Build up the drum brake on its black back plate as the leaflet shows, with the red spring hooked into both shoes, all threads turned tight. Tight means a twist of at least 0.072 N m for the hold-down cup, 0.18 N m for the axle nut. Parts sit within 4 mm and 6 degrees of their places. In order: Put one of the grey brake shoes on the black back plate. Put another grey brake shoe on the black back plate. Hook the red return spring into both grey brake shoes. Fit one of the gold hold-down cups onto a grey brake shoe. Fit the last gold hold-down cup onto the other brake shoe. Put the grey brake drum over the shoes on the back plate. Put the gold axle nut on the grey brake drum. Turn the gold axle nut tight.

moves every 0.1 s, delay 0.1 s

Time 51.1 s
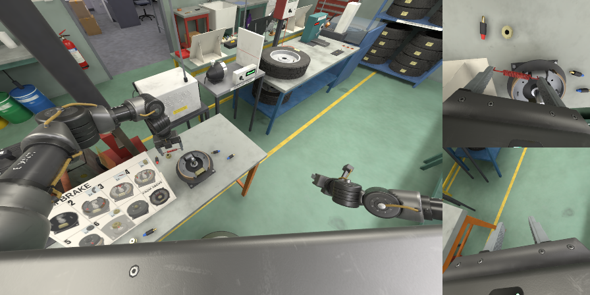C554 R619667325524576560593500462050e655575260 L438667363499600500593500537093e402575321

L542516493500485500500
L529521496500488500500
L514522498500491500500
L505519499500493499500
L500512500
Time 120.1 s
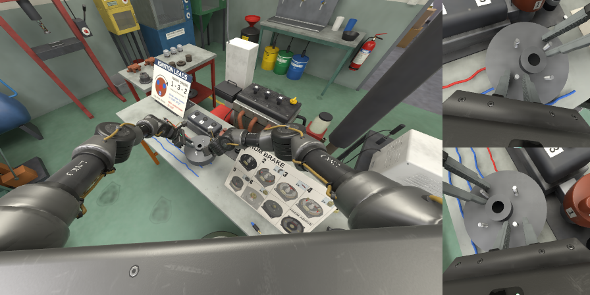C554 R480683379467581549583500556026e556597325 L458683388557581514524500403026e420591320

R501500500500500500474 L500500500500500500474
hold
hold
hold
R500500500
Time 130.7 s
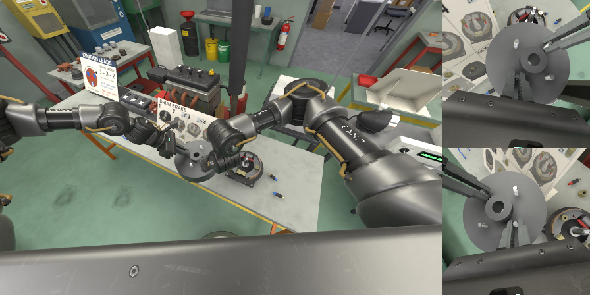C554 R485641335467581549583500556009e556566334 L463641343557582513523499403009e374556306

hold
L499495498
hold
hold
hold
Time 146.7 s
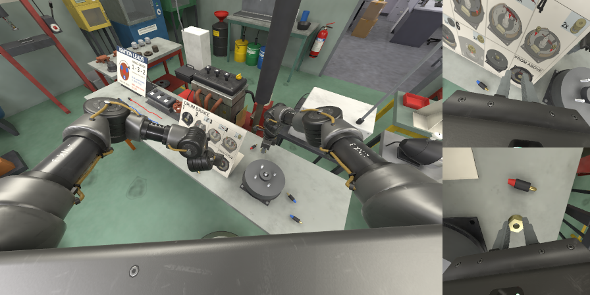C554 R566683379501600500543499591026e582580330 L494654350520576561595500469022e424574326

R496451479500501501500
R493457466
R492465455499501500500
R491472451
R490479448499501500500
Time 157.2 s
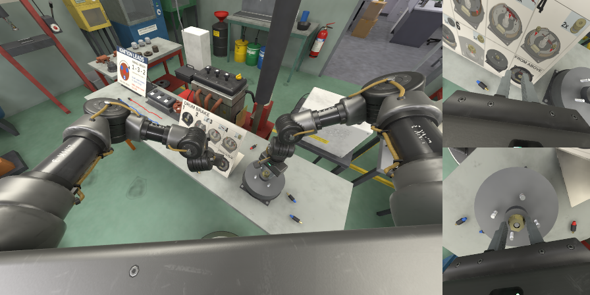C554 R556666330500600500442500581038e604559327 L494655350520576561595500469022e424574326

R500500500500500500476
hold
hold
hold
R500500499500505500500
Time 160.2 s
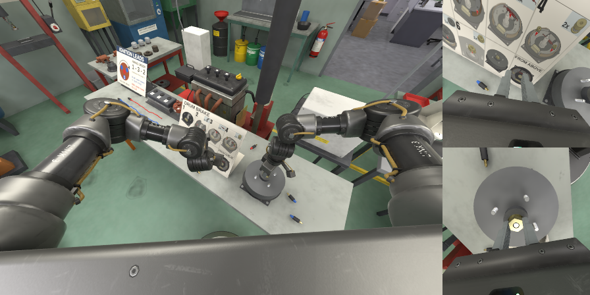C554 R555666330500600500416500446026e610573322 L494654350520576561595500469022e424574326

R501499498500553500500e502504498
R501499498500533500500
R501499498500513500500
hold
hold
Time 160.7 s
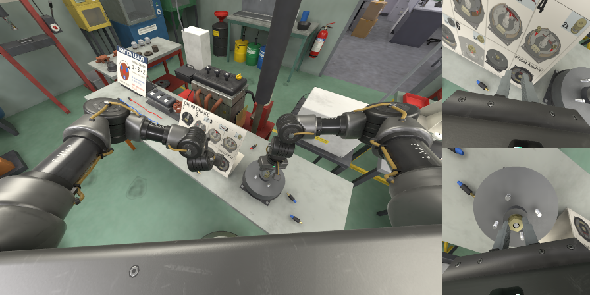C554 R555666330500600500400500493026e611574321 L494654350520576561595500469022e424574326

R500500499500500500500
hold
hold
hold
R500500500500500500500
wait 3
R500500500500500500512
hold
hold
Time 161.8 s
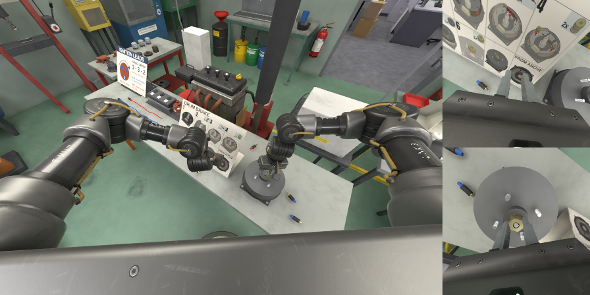C554 R555666330500600500400500494027e610574322 L494654350520576561595500469022e424574326

hold
R500500500500499500500
R500499499500483500500
R500499498500461500500
R500499499500447500500
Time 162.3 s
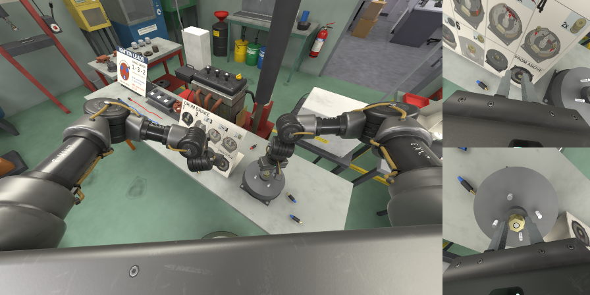C554 R555666330500600500405500470038e610573322 L494654350520576561595500469022e424574326

R500499499500443500500e498492503
R500500500500443500500
R500500500500442500500
R500500500500443500500
R500499500500442500500e497492503
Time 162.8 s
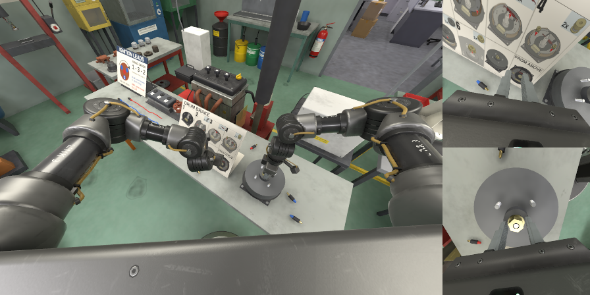C554 R555666330500600500474500404038e610571323 L494654350520576561595500469022e424574326

R500500500501442500500
R500500500501443500500
R500500499500442500500
R500499500500442500500e495490504
R500500500500443500500
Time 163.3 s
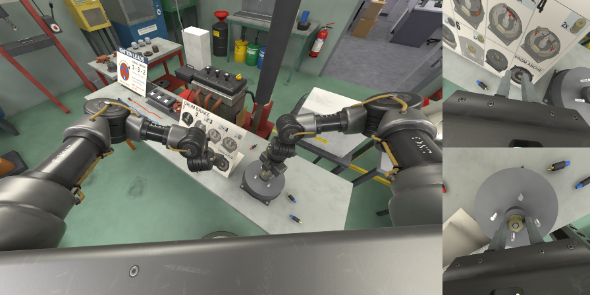C554 R556666330500600500568500427038e608567324 L494655350520576561595500469022e424575326

R500500500500443500500
R500500499500442500500
R500499500500442500500
R500499500500442500500
R500500500500442500500e496492503
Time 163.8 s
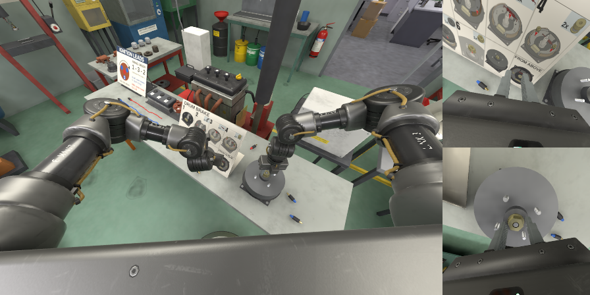C554 R555666330500600500598500517038e607564325 L494654350520576561595500469022e424574326

R500500500500442500500
R500500500500442500500
R500500500500442500500e496492503
R500500500500441500500
R500499500500442500500
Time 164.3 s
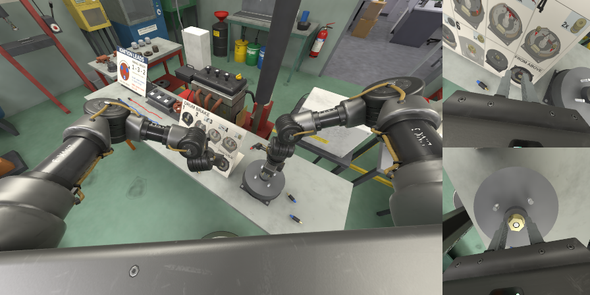C554 R556666330500600500546500589038e605561327 L494654350520576561595500469022e424574326

R500499500500443500500
R500500499500442500500e502502499
R500500500500443500500
R500501500500458500500
R500501500500480500500
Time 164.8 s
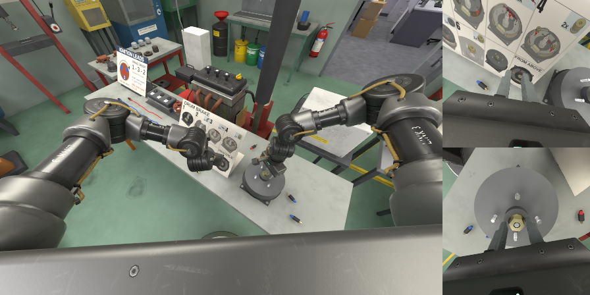C554 R556666330500600500448500585038e604559327 L494654350520576561595500469022e424574326

hold
hold
R500500500500500500476
hold
hold
hold
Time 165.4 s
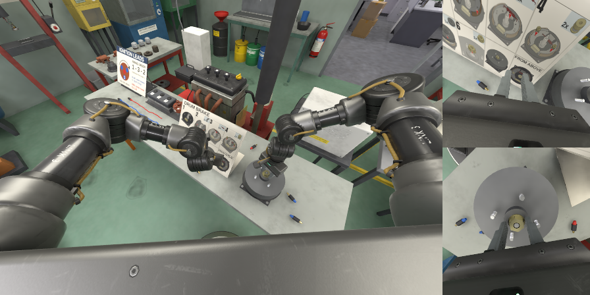C554 R556666330500600500443500582030e604559327 L494654350520576561595500469022e424574326

hold
hold
R500500499500501500500
R500500499500516500500
R500500499500538500500
R500500499500553500500e505505498
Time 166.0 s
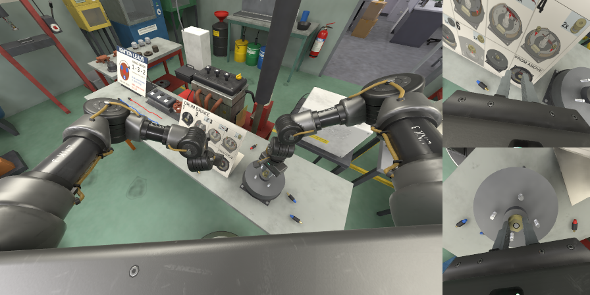C554 R555666330500600500455500590026e605560327 L494654350520576561595500469022e424574326

R500500499500558501500
R500500499500558501500
R500500499500558500500
R500500499500558501500e505506497
R500500499500557501500
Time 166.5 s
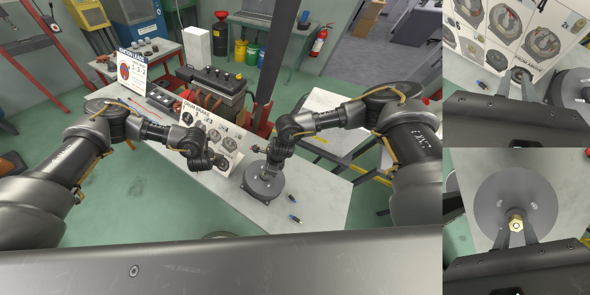C554 R555666330500600500552500586026e607564325 L494654350520576561595500469022e424575326

R500500499500557500500
R500500499500557500500
R500500499500558500500e503505498
R500500499500558500500
R501500499500558500500
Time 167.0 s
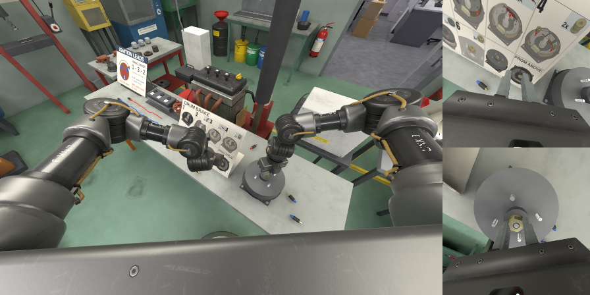C554 R555666330500600500600500503026e608567324 L494654350520576561595500469022e424574326

R501499499500559500500
R501499499500558500500
R501499499500557500500e502504498
R501499499500558500500
R501499499500558500500
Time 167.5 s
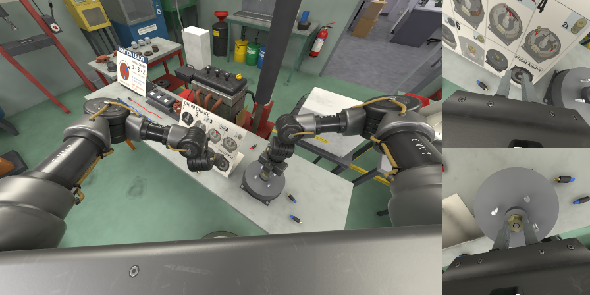C554 R555666330500600500556500417026e609571323 L494654350520576561595500469022e424574326

R501499499500558500500
R501499499500557500500e502504498
R501499499500557500500e499494502
R501499499500558500500
R501499499500558500500e501498500
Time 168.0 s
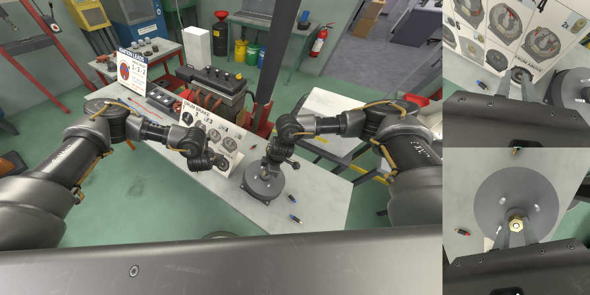C554 R555666330500600500460500408026e610571323 L494654350520576561595500469022e424575326

R501499499500558500500
R501499499500558500500
R501499499500558500500
R501499499500542500500
R501499499500520500500
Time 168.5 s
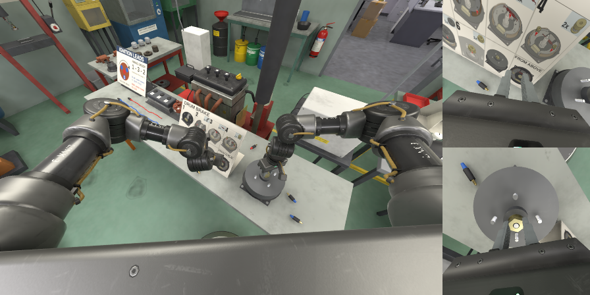C554 R555666330500600500401500483026e611574321 L494654350520576561595500469022e424574326

hold
hold
R501499499500500500512
hold
hold
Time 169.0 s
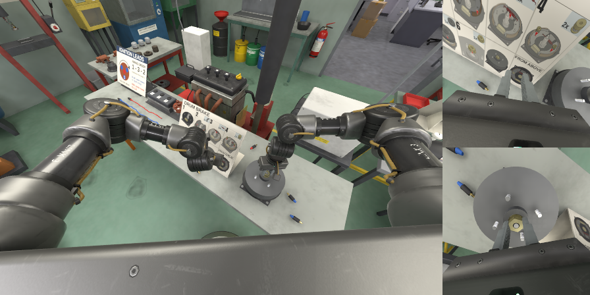C554 R556666330500600500400500493030e611574321 L494654350520576561595500469022e424574326

hold
R499499500500498500500
R499500500500483500500e499495502
R499500500500462500500
R500500500500448500500
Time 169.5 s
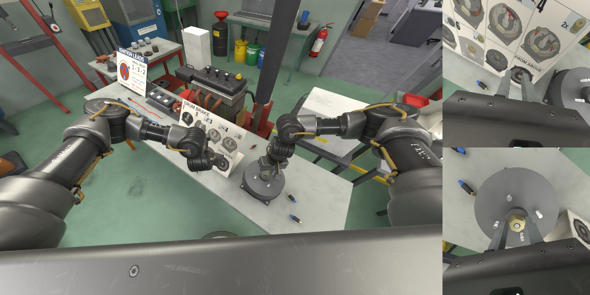C554 R556666330500600500403500478038e610573322 L494654350520576561595500469022e424575326

R500499500500443500500
R500499500500442500500e497493503
R500500500500442500500
R500500500501443500500
R500500500501443500500e497492503
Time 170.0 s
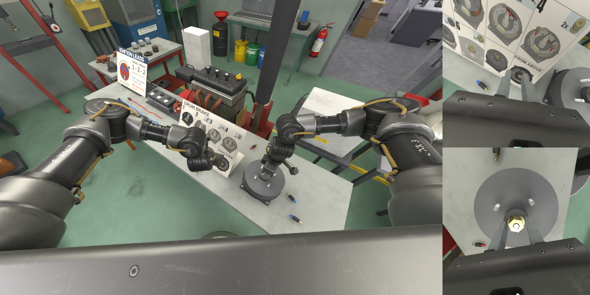C554 R555666330500600500465500407038e609571323 L494654350520576561595500469022e424575326

R500499500500442500500
R500500500500442500500
R500500499500442500500
R500500499500442500500
R500499500500442500500e495490504
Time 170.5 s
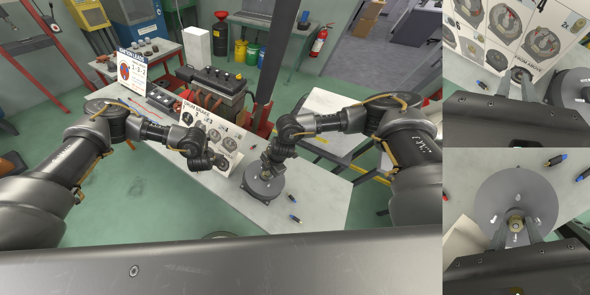C554 R556666330500600500560500420038e608567324 L494654350520576561595500469022e424575326

R500500500500442500500
R499499500500442500500
R500500500500442500500
R500500500500443500500
R500500500500442500500e496492503
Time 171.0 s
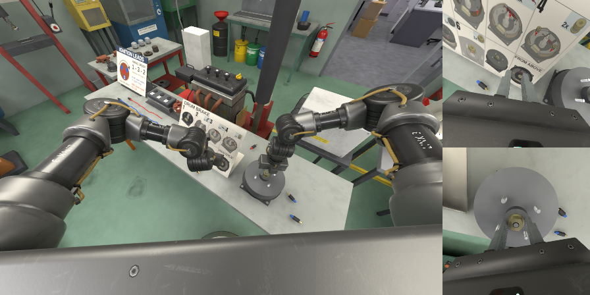C554 R556666330500600500600500508038e607564326 L494654350520576561595500469022e424574326

R500500500500442500500
R500499500500441500500
R500500499500443500500e496491503
R500500500500443500500
R500500500500442500500
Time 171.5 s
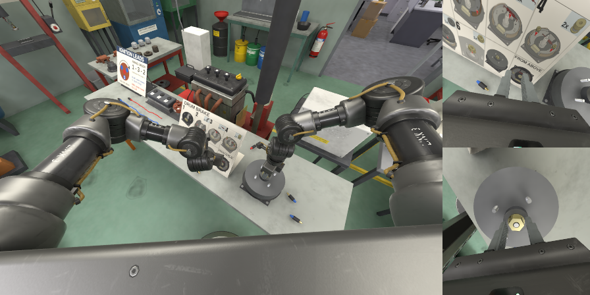C554 R556666330500600500555500583038e605560327 L494654350520576561595500469022e424575326

R500499500500442500500e503501499
R500499500500442500500
R500500500500443500500
R500501500500458500500
R500501500500480500500
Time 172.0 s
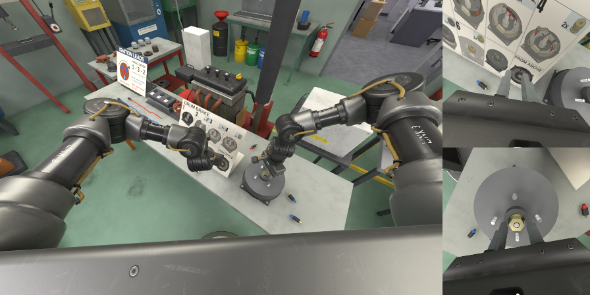C554 R555666330500600500459500591038e604559327 L494654350520576561595500469022e424574326

hold
hold
R500500499500500500476
hold
hold
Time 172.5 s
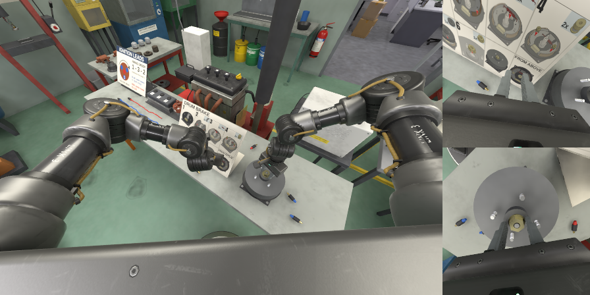C554 R556666330500600500443500582033e604559328 L494654350520576561595500469022e424574326

hold
R501500499499501500500
R501500499499516500500
R501500499500536500500
R501500499500550500500
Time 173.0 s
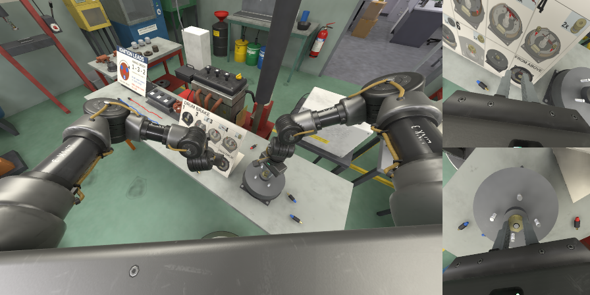C554 R555666330500600500463500593026e604560327 L494654350520576561595500469022e424574326

R501500499500556500500
R501500499500556500500e503505498
R501500499500556500500
R501500499500556500500
R501500499500557500500
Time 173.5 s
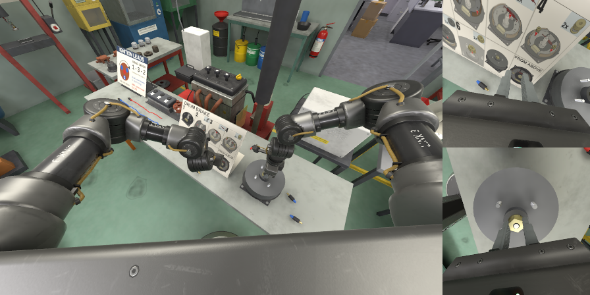C554 R556667330500600500555500584026e606564326 L494655350520576561595500469022e424575326

R501500499500556501500
R501500499500557501500e504506497
R501500499500556500500
R501499499500555500500
R501499499500556500500
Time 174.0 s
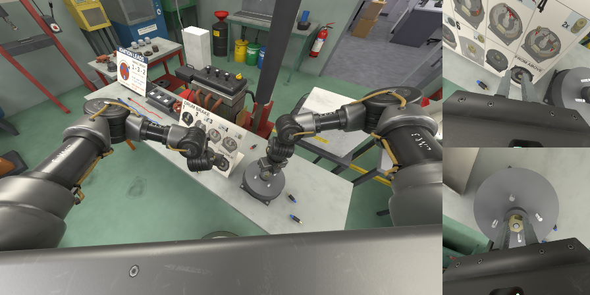C554 R556666330500600500599500512026e607566325 L494654350520576561595500469022e424575326

R501499499500556500500
R501499499500555500500e504506497
R501499499500556500500
R500499499500556500500e503504498
R500499499500556500500
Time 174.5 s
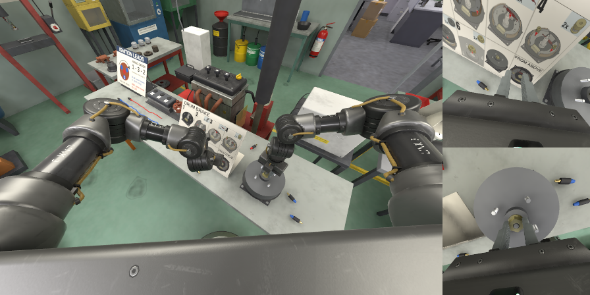C554 R555666330500600500558500419026e609570323 L494654350520576561595500469022e424575326

R500499499500555500500
R500499499500555500500e502504498
R501499499500540500500
R501499499500519500500
hold
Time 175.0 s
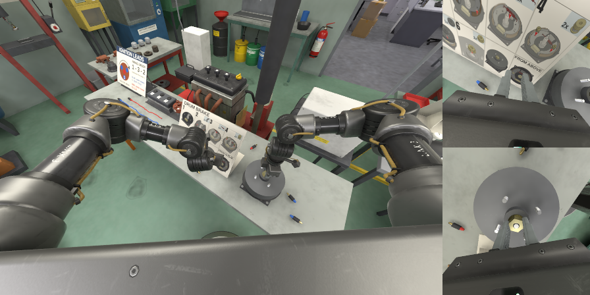C554 R556667330500600500488500401026e610572322 L494654350520576561595500469022e424575326

hold
R500499499500507500500
R500499499500513500500
R500499499500517500500
R501499499500517500500
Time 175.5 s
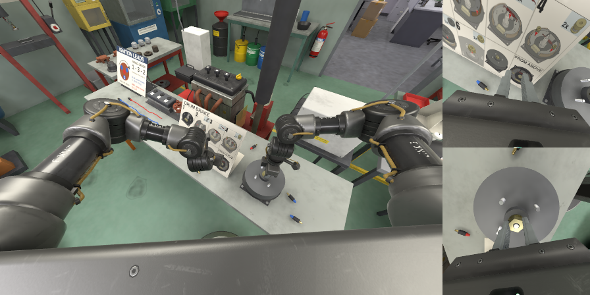C554 R555667330500600500473500404026e610573322 L494654350520576561595500469022e423575326

R501499499500517500500
R500499499500517500500e500496501
R500499499500517500500e498489504
R500499499500517500500
R500499499500517500500
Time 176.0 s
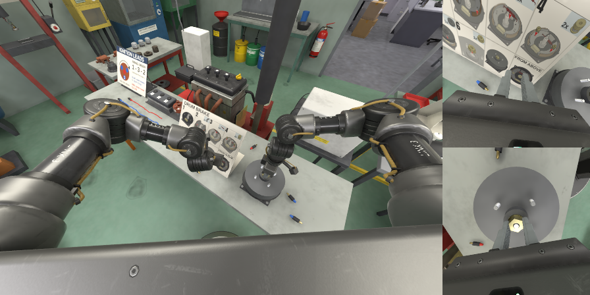C554 R555667330500600500446500416026e609571323 L494655350520576561595500469022e424575326

R501499499500518500500
R501499499500519500500
R501499499500518500500
R500499499500495500500
hold
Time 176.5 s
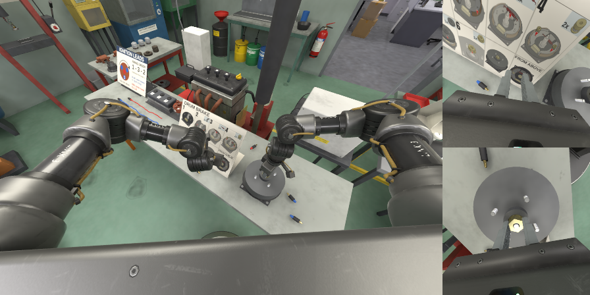C554 R556667330500600500430500428026e610572322 L494654350520576561595500469022e424575326

hold
hold
hold
R500500499500498500514
hold
hold
